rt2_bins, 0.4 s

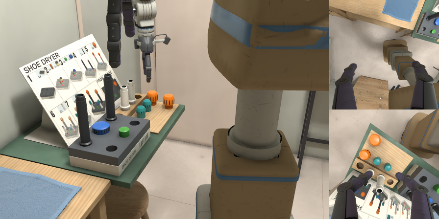R 309 -484 168, -1 0 -100, -22 97 0, 54, tips 0 -36 146, 0 35 146. L 266 221 502, 0 0 -100, 0 -100 0, 126, tips 0 75 146, 0 -74 147. Base. Camera 169 769 666, 5 -89 -45, -100 -6 -1

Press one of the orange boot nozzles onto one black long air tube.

0 121 79 95 128 127 135 145 128 128 128 128 128 128 128 128 128 128 128 128 0 128 128 128 128 128 128 128 128 128
